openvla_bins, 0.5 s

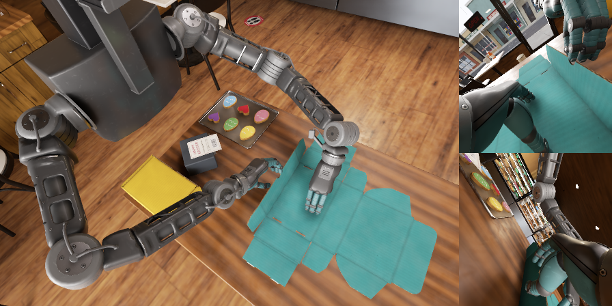R 135 79 871, 69 34 64, 38 -92 8, 39, tips 15 20 124, 21 74 125, 4 74 125, -12 75 122. L 282 130 867, 16 56 81, 49 -76 43, 96, tips 15 12 123, 21 -106 124, 4 -107 125, -13 -107 122. Base. Camera 839, -14 -56 -82

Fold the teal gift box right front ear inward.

90 162 92 187 99 126 105 128 128 128 128 128 128 128 128 128 128 128 128 128 128 128 128 128 128 255 128 128 128 128 128 128 127 128 127 128 128 128 128 128 128
